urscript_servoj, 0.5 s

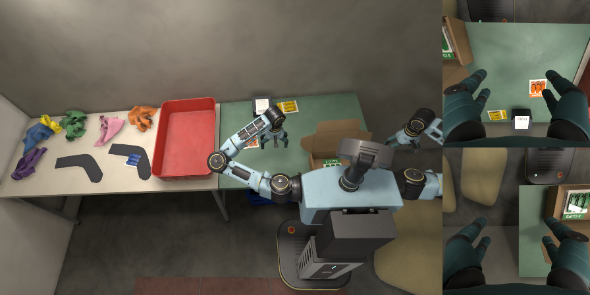R joints 72 95 -53 139 105 -101 -44, 318 -318 215, 0 0 -100, 0 100 0, 93, tips 19 -55 131, 19 54 131, -19 54 131, -19 -54 131. L joints 84 68 -61 130 102 -109 -26, 368 237 237, 0 1 -100, -1 100 1, 93, tips 18 54 131, 19 -55 131, -19 -54 131, -19 54 131. Torso joints 665. Base. Camera -319 309 1390, 50 14 -85, 2 -99 -15
servoj([1.2516, 1.6572, -0.9201, 2.4251, 1.8336, -1.7594, -0.7702]) # right
rq_move(44) # right
set_thumb([0.019, -0.055, 0.131]) # right
set_index([0.019, 0.054, 0.131]) # right
set_middle([-0.019, 0.054, 0.131]) # right
set_ring([-0.019, -0.054, 0.131]) # right
servoj([1.4638, 1.1826, -1.0723, 2.2660, 1.7880, -1.8989, -0.4574]) # left
rq_move(43) # left
set_thumb([0.018, 0.054, 0.131]) # left
set_index([0.019, -0.055, 0.131]) # left
set_middle([-0.019, -0.054, 0.131]) # left
set_ring([-0.019, 0.054, 0.131]) # left
set_torso([0.665])
set_base([0.000, 0.000, 0.0000])

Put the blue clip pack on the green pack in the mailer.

servoj([1.2515, 1.6525, -0.9195, 2.4247, 1.8323, -1.7618, -0.7665]) # right
rq_move(42) # right
set_index([0.019, 0.055, 0.131]) # right
servoj([1.4620, 1.1857, -1.0724, 2.2663, 1.7874, -1.8969, -0.4602]) # left
rq_move(42) # left
set_thumb([0.018, 0.055, 0.131]) # left
set_middle([-0.019, -0.055, 0.131]) # left
set_base([-0.008, 0.075, -0.0020])
